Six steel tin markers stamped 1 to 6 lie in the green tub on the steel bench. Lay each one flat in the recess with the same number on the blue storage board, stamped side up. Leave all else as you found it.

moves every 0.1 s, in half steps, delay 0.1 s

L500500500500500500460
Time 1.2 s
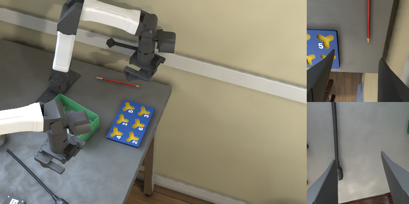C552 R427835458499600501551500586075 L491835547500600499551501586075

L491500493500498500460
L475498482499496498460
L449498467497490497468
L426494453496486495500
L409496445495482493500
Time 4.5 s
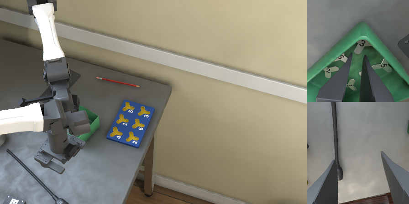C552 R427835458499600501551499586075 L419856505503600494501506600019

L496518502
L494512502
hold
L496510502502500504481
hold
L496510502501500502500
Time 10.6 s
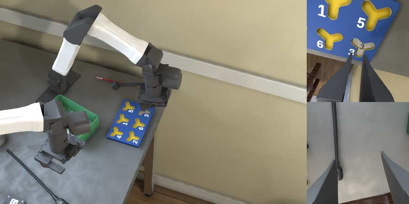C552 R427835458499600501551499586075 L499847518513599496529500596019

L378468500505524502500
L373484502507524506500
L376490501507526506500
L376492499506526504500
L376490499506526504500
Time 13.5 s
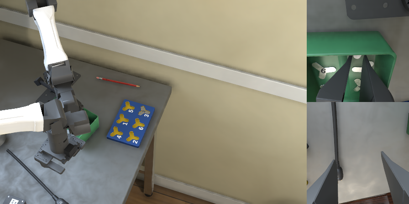C552 R427835458499600501551499586075 L426858515504600497574499567019

L501508502500502500481
hold
hold
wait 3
L504486498500500500500
L505462491
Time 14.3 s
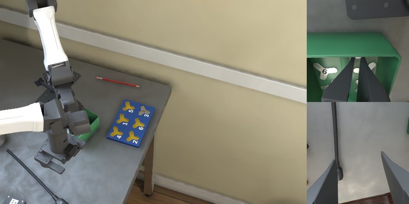C552 R427835458499600501551499586075 L426858515504600497574499567011

L507430482498500501500
L516410471496498502500
L540414476497494499500
L567430489499486498500
L593460504498480496500
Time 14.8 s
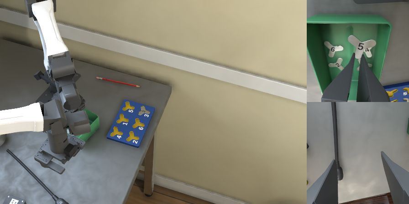C552 R427835458499600501551499586075 L430844511504600496573499569011

L607482511498476494500
L611498516496474495500
L615506514496472495500
L616510516495472493500
L616510516495472493500
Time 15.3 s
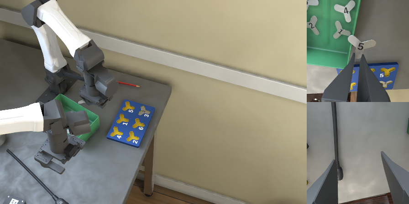C552 R427835458499600501551499586075 L455840514508600496557499582011

L614510517495474493500
L614514518495474493500
L608520519496476495500
L595528518497480497500
L570542511497488499500
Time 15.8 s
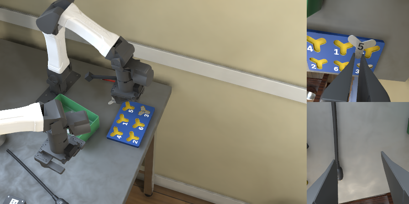C552 R427835458499600501551499586075 L481844520514599496537498593011

L541552509500494500500
L524548509502498499500
L510540513504500500500
L501526513
hold
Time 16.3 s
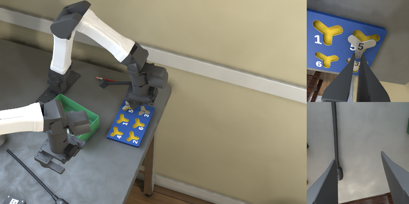C552 R427835458499600501551499586075 L491853522516599497531497595011

L499512507503502501500
hold
hold
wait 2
L502510506501502502500
L502512506
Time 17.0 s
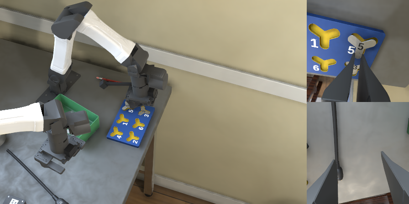C552 R427835458499600501551499586075 L491854523515599498532497595011

L504516505499502503500
L503516503
L501516502
L498516501
hold
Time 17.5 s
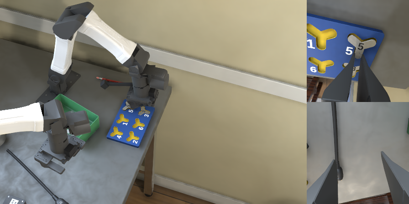C552 R427835458499600501551499586075 L491855524514599498533498594011

hold
hold
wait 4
L498510501501502502510
L498510501501502502508
hold
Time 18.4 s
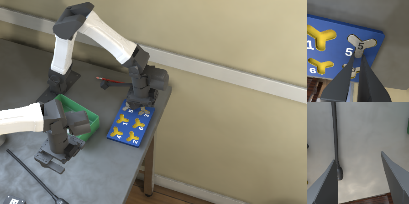C552 R427835458499600501551499586075 L491856524514599498533497594021

hold
L497496499
L497472497498500501500
L482446493497502499500
L460424478495508493500
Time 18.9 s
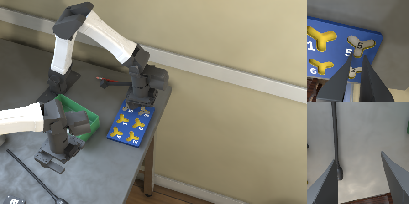C552 R427835458499600501551499586075 L490854524512599498533498594019

L436422467492514486500
L417442457490520482500
L399468458491524484500
L393484459491528484500
L394486461488528483500
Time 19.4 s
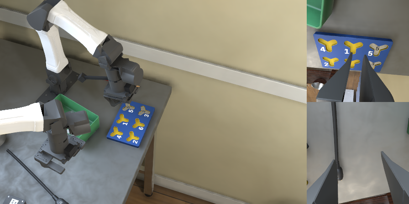C552 R427835458499600501551499586075 L472840514523597489548499588019

L391486459487530484500
L392488461487530486500
L394492461487528486500
L403508461486524488500
L415530458487520490500
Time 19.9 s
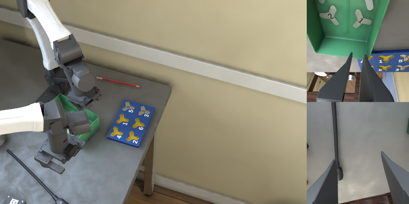C552 R427835458499600501551499586075 L445837503529592472568501573019

L437550464491514493500
L460560472
L479558481499502498500
L491548489
L495532493
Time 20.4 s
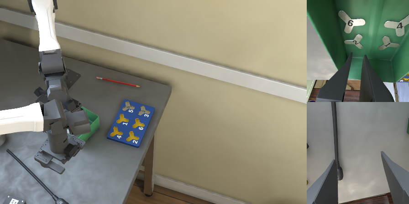C552 R427835458499600501551499586075 L433848496528589465574503567019

hold
hold
hold
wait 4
L501524502501498502500
L501538502499498503500
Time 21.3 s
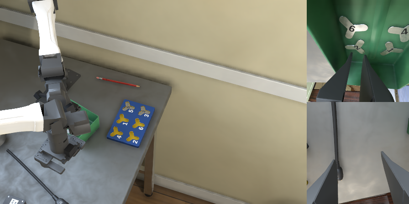C552 R427835458499600501551499586075 L433851495528589464574503567019

L499540503
L501528502
L500518500
L500512500
L500510500501500502481
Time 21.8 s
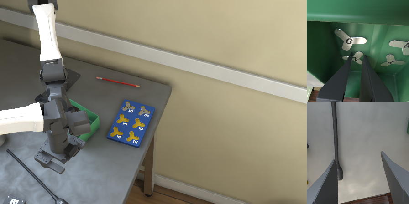C552 R427835458499600501551499586075 L433856495528589464574504567019

hold
hold
hold
hold
hold
L499512507503498501519
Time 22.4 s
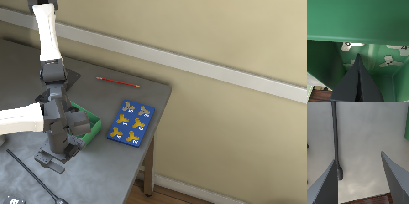C552 R427835458499600501551499586075 L433856495528589463574505567000

hold
hold
hold
L501498506503500501500
L502474506500500500500
L504456505
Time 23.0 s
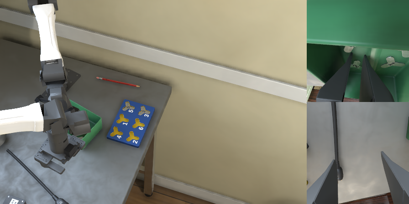C552 R427835458499600501551499586075 L433856495528589464574505567019

L504444500498502496500
hold
L503494497501502497500
L501512497504502498500
L501512497
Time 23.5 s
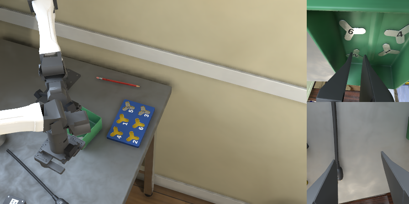C552 R427835458499600501551499586075 L433850495528589464574503567019

hold
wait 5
L502498504502508499500
L503490507503514501500
L502484510506524504500
L502480510506530504500
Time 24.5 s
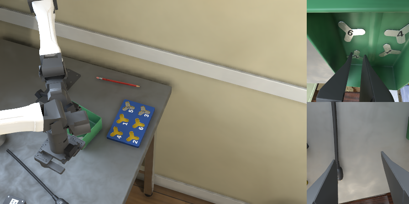C552 R427835458499600501551499586075 L433850496526590464577503564019

L503482507506536504500
L501488508509538505500
L502492510511538504500
L500496511512540503500
L500498511512540503500
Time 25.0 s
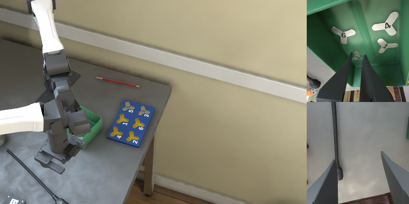C552 R427835458499600501551499586075 L434848498513593465592502539019

L500498511512538503500
L500498511512538502500
L500498511513538501500
L498498510513538499500
L495500509513540499500
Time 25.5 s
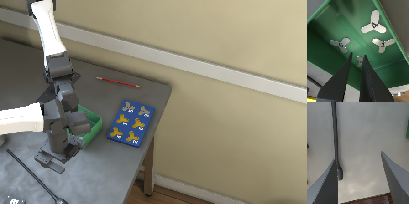C552 R427835458499600501551499586075 L434849501502596472600500508019

L495500509511542500500
L495500509511542500500
L496498511512540497500
L497498512513540494500
L500500515512540493500
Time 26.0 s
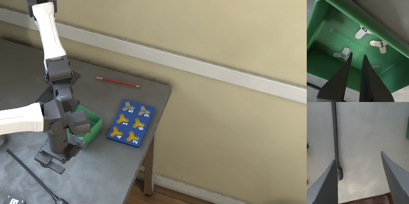C552 R427835458499600501551499586075 L433849504497598482597499475019

L502502519512540493500
L502504519512540493500
L501508522514538492500
L499514524515534494500
L499516524513528494500
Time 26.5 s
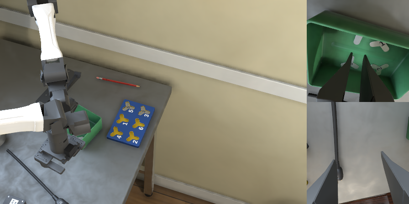C552 R427835458499600501551499586075 L433850507498600490584497445019

L502516514508520494500
L503514507505514496500
L503512503
L503508501501504497500
hold
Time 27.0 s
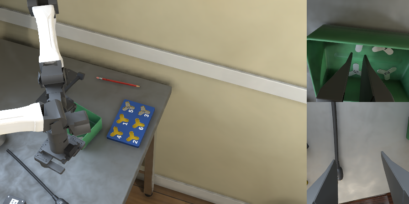C552 R427835458499600501551499586075 L433852508499600495575497434019

hold
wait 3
L507520501
L509534501499500498500
L507536501
L506526499
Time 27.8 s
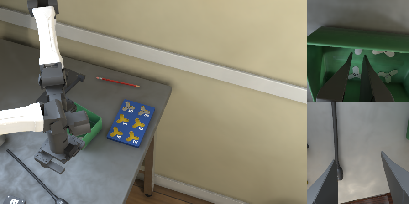C552 R427835458499600501551499586075 L433855509499600495575497434019

L504518500
L503514503
hold
hold
L503506503502500499481
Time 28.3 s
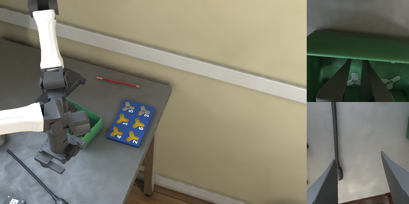C552 R427835458499600501551499586075 L434858508500600494575496434019

hold
L504506500
hold
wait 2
L502482499
L498454496
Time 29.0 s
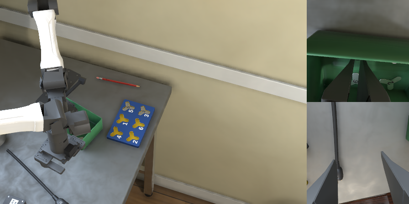C552 R427835458499600501551499586075 L434858509499600494575497434011

L499418487497502499500
L507398480491504499500
L536408472492506501500
L566432467496508502500
L592464461499508503500
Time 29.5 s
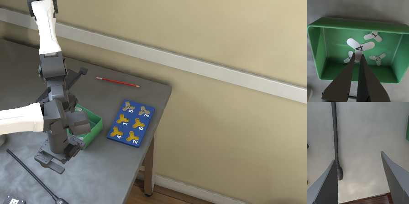C552 R427835458499600501551499586075 L438840505499600492573495432011

L603486456497510503500
L607502456497510503500
L607508456494510502500
L604524458494510502500
L591542463495510504500
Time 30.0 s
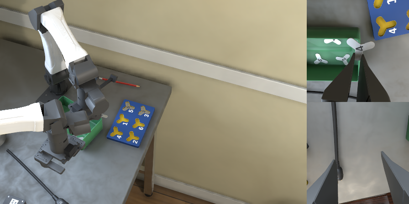C552 R427835458499600501551499586075 L463839496497599491567495426011

L560560477
L528568490498504505500
L508560499
L499550503500504504500
L495532504
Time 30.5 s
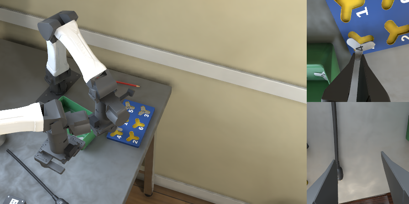C552 R427835458499600501551499586075 L473851492494599489564495423011

hold
L498512501
hold
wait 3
L497510497501504502500
L495512493501508502500
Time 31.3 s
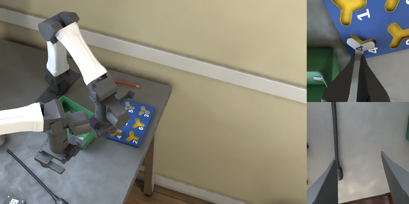C552 R427835458499600501551499586075 L473854493494599489563496423011

L498516494
L496518495
L496518495501504502500
L497518497
L497516497
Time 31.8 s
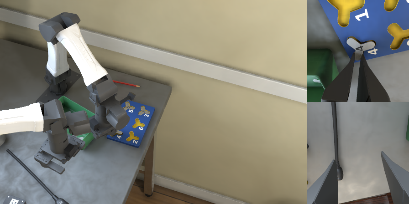C552 R427835458499600501551499586075 L472855492493599490561496421011

hold
hold
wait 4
L497510497500502500510
L497510497500502500508
hold
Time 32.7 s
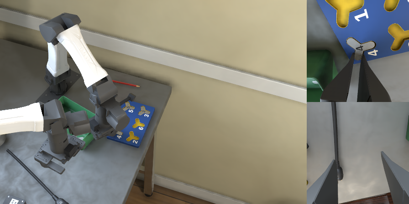C552 R427835458499600501551499586075 L472856492493599490561496421020

L496510500499502503500
L499496498
L504474498
L498442494497498503500
L483414492491490504500
L456412499485484506500
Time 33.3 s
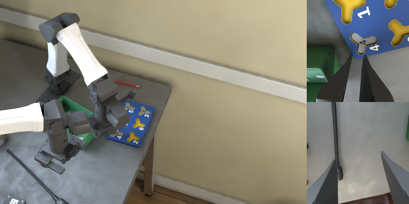C552 R427835458499600501551499586075 L472851492491599491561499421019

L423432513483480512500
L399460519483478516500
L388486524484478518500
L387496526484476518500
L392498527482476514500
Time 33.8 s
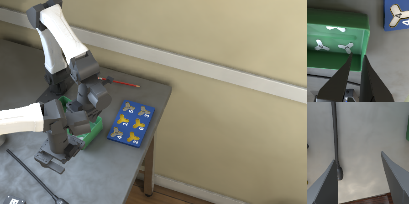C552 R427835458499600501551499586075 L452839495485596476575495434019

L398504522481476512500
L402518520481480512500
L419536513485484511500
L441554504491490510500
L465556495494494507500
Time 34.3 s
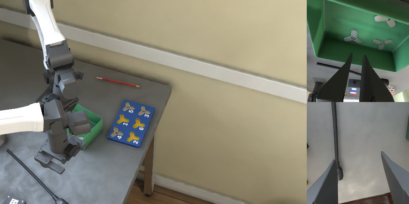C552 R427835458499600501551499586075 L430843500482590461586495448019

L483542492495498504500
L492522492494500502500
L496510495
hold
hold
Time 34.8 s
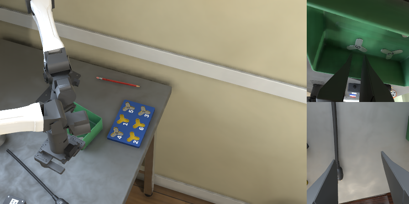C552 R427835458499600501551499586075 L427850499481589458587495450019

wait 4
L496518500
L494532502501500502500
L494536502
L497530499
L497524499
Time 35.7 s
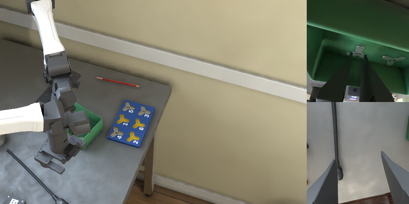C552 R427835458499600501551499586075 L427854499481589459587496450019

L497518499
L498514501
hold
L496510500501502502481
hold
